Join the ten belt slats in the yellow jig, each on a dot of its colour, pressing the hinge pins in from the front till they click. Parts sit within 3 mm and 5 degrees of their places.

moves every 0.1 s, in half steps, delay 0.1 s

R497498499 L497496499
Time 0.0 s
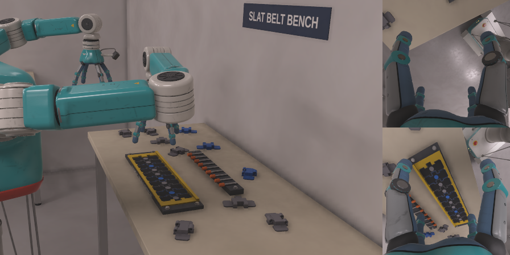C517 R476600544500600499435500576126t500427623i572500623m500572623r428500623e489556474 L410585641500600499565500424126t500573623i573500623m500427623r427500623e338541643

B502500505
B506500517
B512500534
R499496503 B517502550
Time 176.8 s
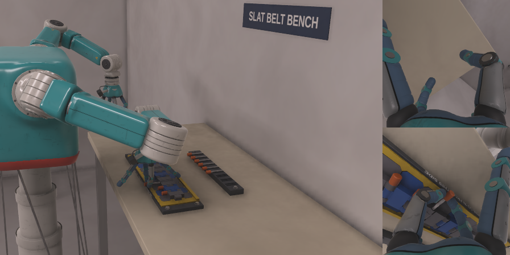C517 R469645562501600500467500595007t500491623i591500613m500511623r403500608e484586492 L418626694500600500406500465062t500537623i597500608m500462623r404500608e355545717

Rt500507496i502500499m500490495
Rt500502499i501500500m500497499r499500500
Rt500499500m500501500
Rt500498500m500502500
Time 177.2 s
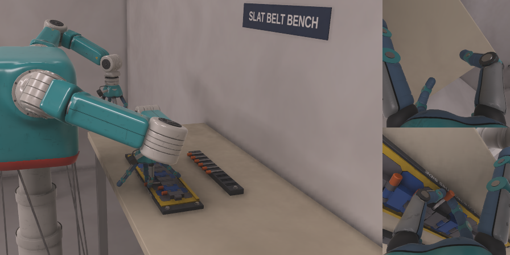C517 R469645562501600500467500595008t500490623i592500613m500512623r403500608e484586492 L418626694500600500406500465062t500537623i597500608m500462623r404500608e355545717

Rt500497500m500503500r501500501
Rt500496500m500504500r502500502
Rt500492500i503500497m500508500r501500501
Rt500493500i504500496m500506500r499500500
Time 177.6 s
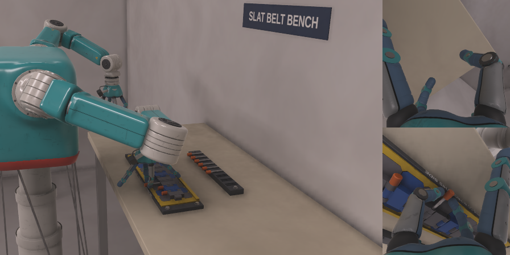C517 R469645562501600500467500595016t500486623i590500614m500515623r404500609e484586492 L418626694500600500406500465062t500537623i597500608m500462623r404500608e355545717

Rt500495500i503500497
Ri504500497m500502500
R496498499
R481498491
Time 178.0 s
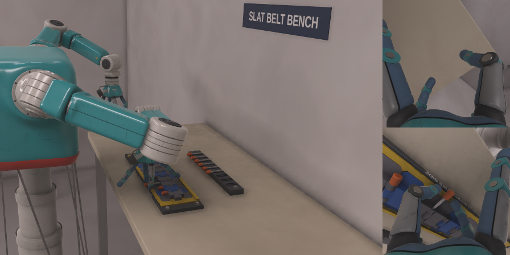C517 R469645562501600500467500595027t500480623i591500613m500520623r404500609e484586492 L418626694500600500406500465062t500537623i597500608m500462623r404500608e355545717

R467498483i503500497
R473496475497504497500i503500497
R486494475495510491500i503500497
R497494478495512489500
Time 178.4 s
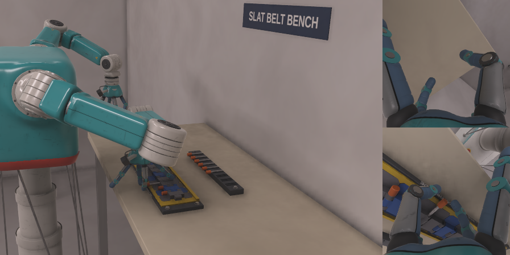C517 R464645558503600499469502595028t500480623i593500612m500520623r405500610e483586490 L418626694500600500406500465062t500537623i597500608m500462623r404500608e355545717

R503494482495510489500
R510496493496506493500
R516496503
R524498509
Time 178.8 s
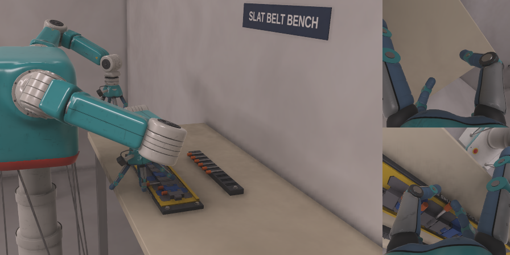C517 R465645555509599495476507597028t500480623i593500611m500520623r405500610e483586490 L418626694500600500406500465062t500537623i597500608m500462623r404500608e355545717

R526498511
R531498511
R538496513
R540496513
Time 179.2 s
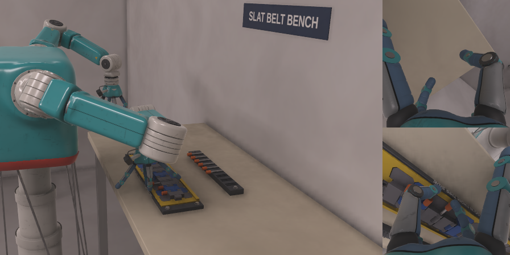C517 R469645557507600495474507596026t500480623i593500611m500519622r405500610e484585491 L418626694500600500406500465062t500537623i597500608m500462623r404500608e355545717

R546496515m500503501
R533498511
R519496507
Rm500503501
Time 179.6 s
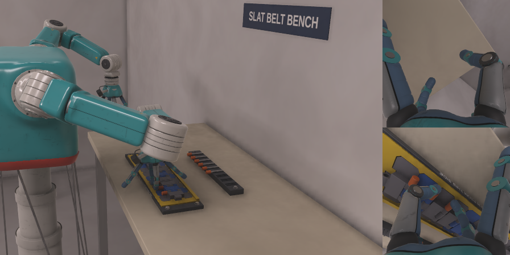C517 R474645559507600495474507596027t500480623i593500611m500519622r405500610e484584491 L418626694500600500406500465062t500537623i597500608m500462623r404500608e355545717

R516498503
R513498502m500503502
R502496499
R490492495m500504502
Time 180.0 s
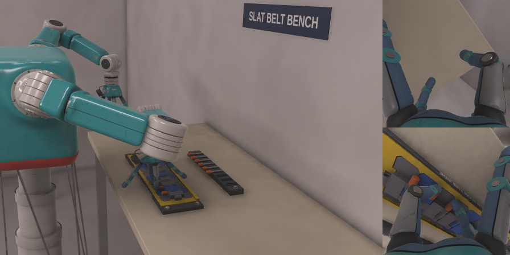C517 R474644559508600495474507596027t500480623i593500611m500520623r405500610e484584491 L418626694500600500406500465062t500537623i597500608m500462623r404500608e355545717

R490484495m500503501
R495476497m500501500
R508470506m500499499
R522468518503498501500m500498499
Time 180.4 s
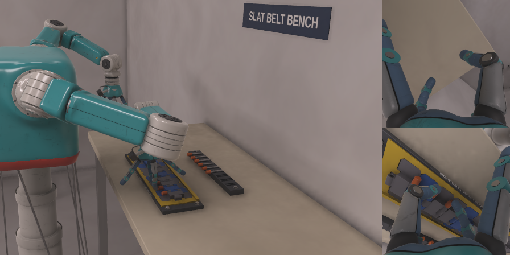C517 R473641558509599495475507597030t500480623i593500611m500523624r405500610e484583491 L418626694500600500406500465062t500537623i597500608m500462623r404500608e355545717

R546474534507496502500
R563484548509496503500
R573492555511496503500
R581496559514494504500
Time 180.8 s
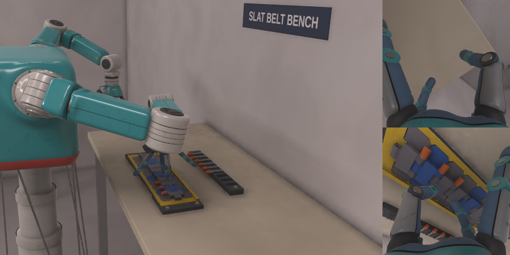C517 R484637566507600500473502596028t500480623i593500611m500521623r405500610e486580494 L418626694500600500406500465062t500537623i597500608m500462623r404500608e355545717

R581498559514492504500e506496534
R581496559516494503500
R581496559514494504500
R579500557513494502500
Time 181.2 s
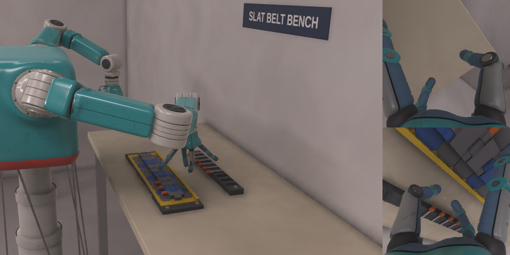C517 R501637579503599511469491594028t500480623i593500611m500521623r405500610e487580501 L418626694500600500406500465062t500537623i597500608m500462623r404500608e355545717

R567508548511496501500
R554516538509496501500
R532520523
R513518508
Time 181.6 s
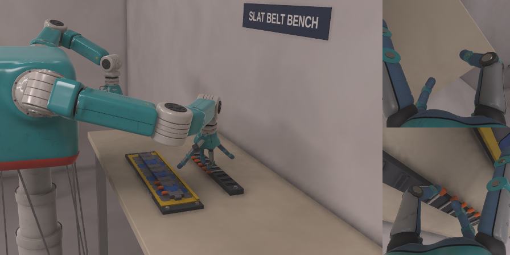C517 R515640589500598518465483592028t500480623i593500611m500521623r405500610e487582512 L418626694500600500406500465062t500537623i597500608m500462623r404500608e355545717

R503510501
hold
hold
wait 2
R498510501t500505500m500494500r499500499
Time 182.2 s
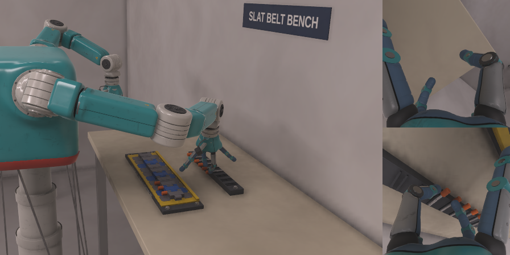C517 R516642590501598518465483592028t500480623i593500611m500521623r405500610e487583514 L418626694500600500406500465062t500537623i597500608m500462623r404500608e355545717

R497522503
R497520505t500505500m500494500
R499510503t500505500m500494500
R498504501t500505500m500494500
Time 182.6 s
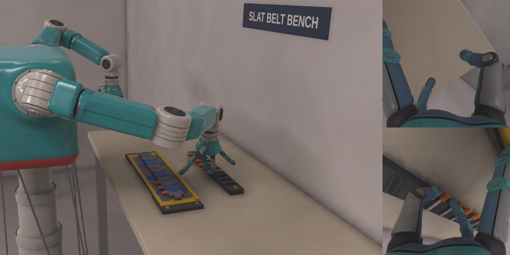C517 R516646590501598518465483592019t500484623i593500611m500516624r405500610e486585515 L418626694500600500406500465062t500537623i597500608m500462623r404500608e355545717

Rt500505500m500494500
Rt500505500m500494500
Rt500502499m500496498
Rt500505497i502500498m500491495r500500499
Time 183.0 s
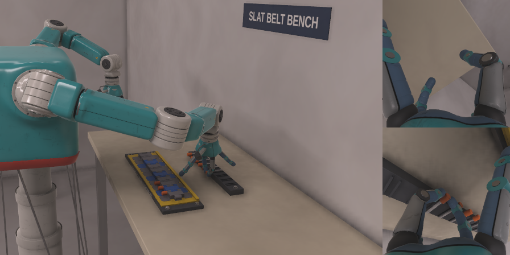C517 R516646590501598518465483592009t500489624i594500611m500512625r405500610e486585515 L418626694500600500406500465062t500537623i597500608m500462623r404500608e355545717

Rt500508494i499500501m500486491r502500502
Rt500510494i496500503m500486491r505500504
Ri495500504m500486492r505500504
Ri495500504m500487493r505500504
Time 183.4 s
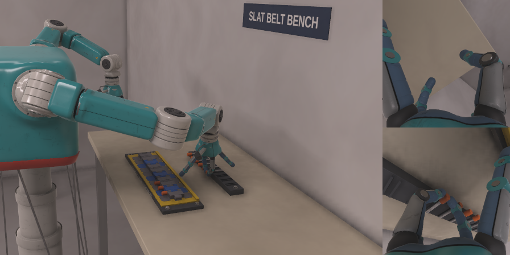C517 R516646590501598518465483592007t500490623i592500613m500510623r408500613e486585515 L418626694500600500406500465062t500537623i597500608m500462623r404500608e355545717

Ri494500504r505500503
R497492499
R497488499
R498478501i497500502r505500503
